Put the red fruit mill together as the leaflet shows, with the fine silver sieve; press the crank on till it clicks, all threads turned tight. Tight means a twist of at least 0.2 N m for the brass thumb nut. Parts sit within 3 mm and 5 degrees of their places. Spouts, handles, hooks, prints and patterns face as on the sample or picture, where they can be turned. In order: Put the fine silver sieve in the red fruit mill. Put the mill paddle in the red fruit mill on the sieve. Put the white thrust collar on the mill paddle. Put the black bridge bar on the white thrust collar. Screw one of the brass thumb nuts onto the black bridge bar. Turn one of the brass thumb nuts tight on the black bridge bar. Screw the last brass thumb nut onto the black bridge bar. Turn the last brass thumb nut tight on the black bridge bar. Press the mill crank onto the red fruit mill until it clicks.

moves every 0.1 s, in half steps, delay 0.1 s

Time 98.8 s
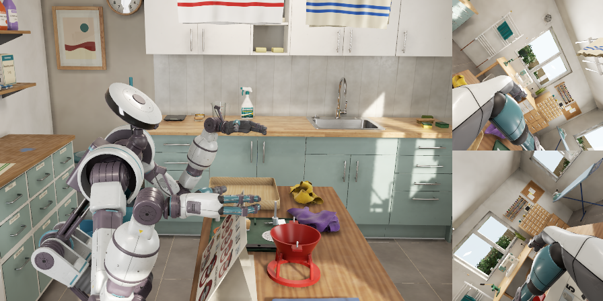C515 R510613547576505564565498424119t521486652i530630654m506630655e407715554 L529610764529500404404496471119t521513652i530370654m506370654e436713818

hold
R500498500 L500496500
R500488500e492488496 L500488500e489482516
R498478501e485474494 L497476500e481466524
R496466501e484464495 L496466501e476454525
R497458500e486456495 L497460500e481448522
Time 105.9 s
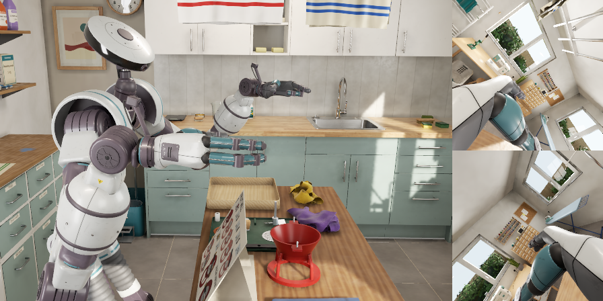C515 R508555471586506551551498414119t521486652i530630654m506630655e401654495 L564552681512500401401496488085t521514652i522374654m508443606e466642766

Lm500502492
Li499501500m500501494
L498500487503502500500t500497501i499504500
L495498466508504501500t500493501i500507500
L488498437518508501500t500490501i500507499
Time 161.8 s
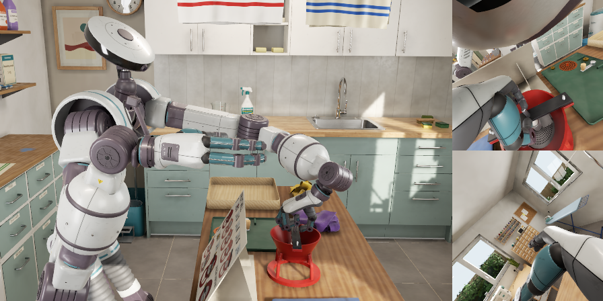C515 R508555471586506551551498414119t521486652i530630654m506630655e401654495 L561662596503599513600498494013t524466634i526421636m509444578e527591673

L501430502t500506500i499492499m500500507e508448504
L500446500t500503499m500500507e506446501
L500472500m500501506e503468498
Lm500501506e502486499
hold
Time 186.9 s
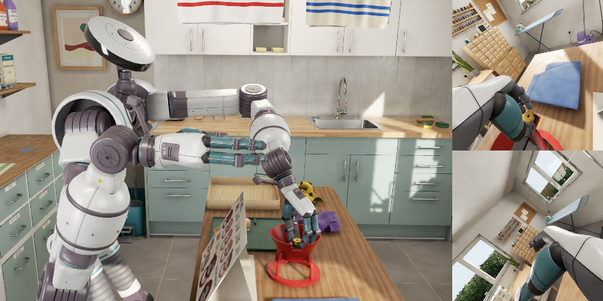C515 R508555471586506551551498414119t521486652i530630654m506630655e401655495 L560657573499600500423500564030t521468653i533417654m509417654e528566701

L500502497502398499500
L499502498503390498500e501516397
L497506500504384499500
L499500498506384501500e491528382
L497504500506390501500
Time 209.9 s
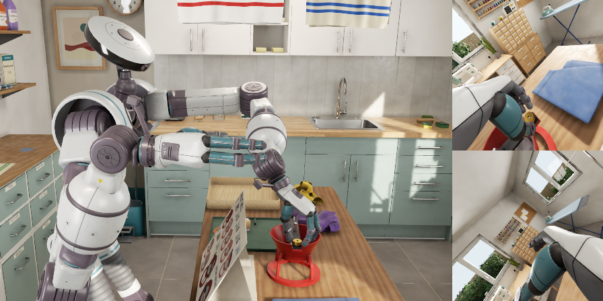C515 R508555471586506551551498414119t521486652i530630654m506630655e401654495 L560656573500600499405500533031t521468653i534417655m509416654e528564694

L499502498504384499500e497522385
L497506500506384501500
L497502500506384501500e485538386
L496502501506412501500
L496500501504456499500
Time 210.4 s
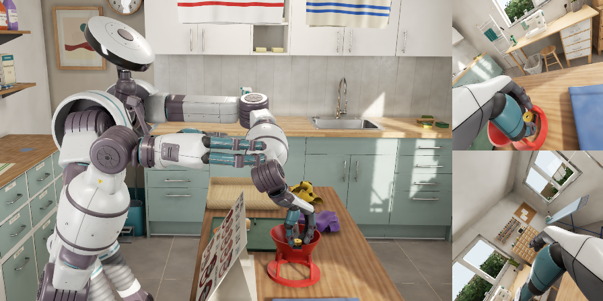C515 R508555471586506551551498414119t521486652i530630654m506630655e401654495 L560657572500600499422499437031t521468653i534417655m509416654e527571668

hold
hold
hold
hold
L499500498501502502500t500497500i500503500m500502500
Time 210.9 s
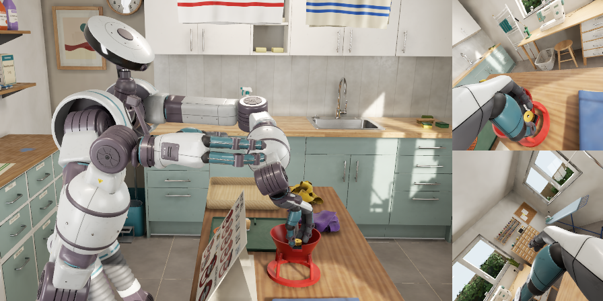C515 R508555471586506551551498414119t521486652i530630654m506630655e401654495 L560657573500600500429500430031t521468653i534417655m509416654e526573663

L500500500501506502500t500494500i500505500m500505500
L500500500500508500500i500506500
L501500502500508500500t500495500i500506500m500505500
L500500500500510500500t500500499i500506500m500505500
L500500500500516500500i500501499m500505500
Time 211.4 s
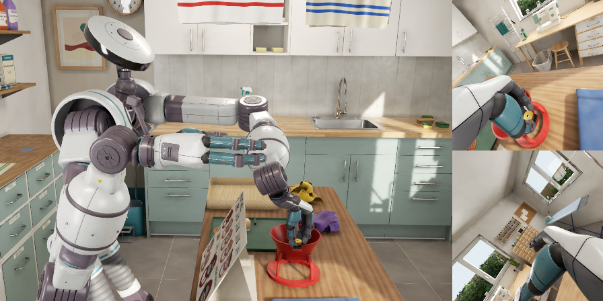C515 R508555471586506551551498414119t521486652i530630654m506630655e401654495 L560657573500600501425500434020t521463654i534423655m509422654e526573663

L500500500500532500500t500498499i499502499m499500500
L500500500498552501500t501493499i499504499m500500499e508474544
L500500500497578500500t501489498i499505499m500502499
L500498500497600500500t501489498i499505499m500504499e509466596
L501498502497614500500m500505498e507470610
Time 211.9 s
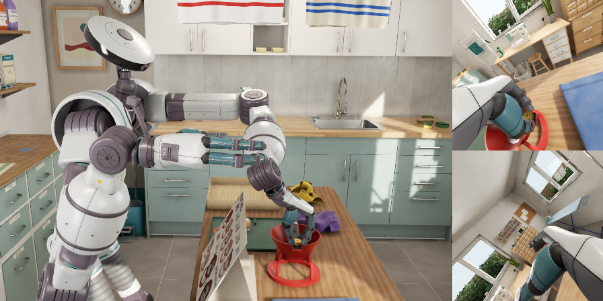C515 R508555471586506551551498414119t521486652i530630654m506630655e401654495 L560657572500600501404500473017t522461653i534425655m509423654e528568672

L501498502498616501500t501488497i499506498
L503500500497608502500e499486598
L502498499496602501500
L502498499496592501500t500488497e494482559
L502500499497582502500e496472531
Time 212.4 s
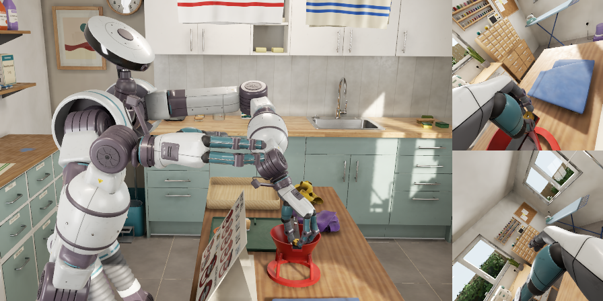C515 R508555471586506551551498414119t521486652i530630654m506630655e401654495 L559657573500600502418499557016t522461653i534426654m509424654e528563696

L502498499497570502500e496466508
L502498499497560502500
L502498499497552502500
L502498496497550502500
L502498496498550501500e503578518
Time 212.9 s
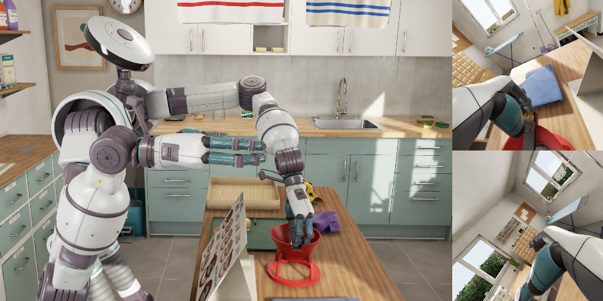C515 R508555471586506551551498414119t521486652i530630654m506630655e401654495 L560657573501600501469499595016t521461653i534426654m509424654e527559700

L500498497498554501500e502610519
L502498499498558501500e499622508
L502498499498564501500
L502498499498572501500
L502498496500580503500
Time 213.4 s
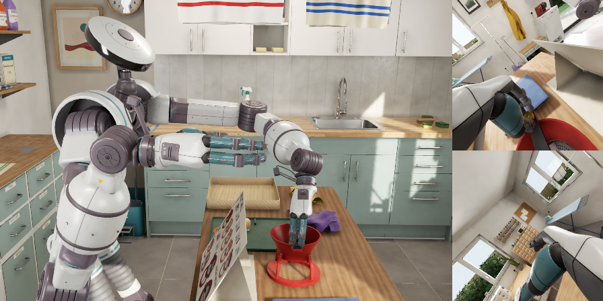C515 R508555471586506551551498414119t521486652i530630654m506630655e401654495 L560657573501600500520500598016t522461653i534425654m509424654e528582702

L500498497500592503500e501536407
L500498497501600502500
L500498497501608502500t499489497i499505499m500505498e494502362
L499498496501614502500
L499498496501616502500e477482342
